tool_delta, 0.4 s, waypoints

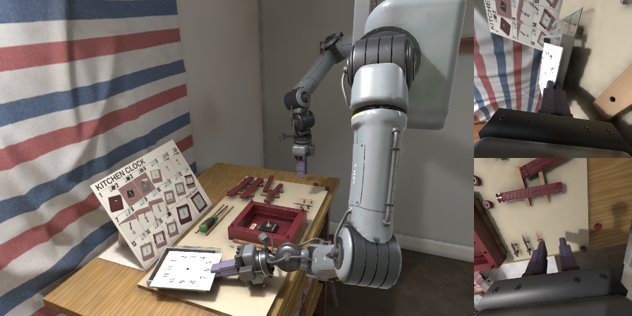R 217 580 1256, 0 100 0, 45 0 89, 26. L -95 642 787, -94 28 17, 28 96 -5, 4. Base. Camera 697, -2 37 93, 100 6 0

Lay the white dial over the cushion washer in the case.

R500500500 L500478496498500500497
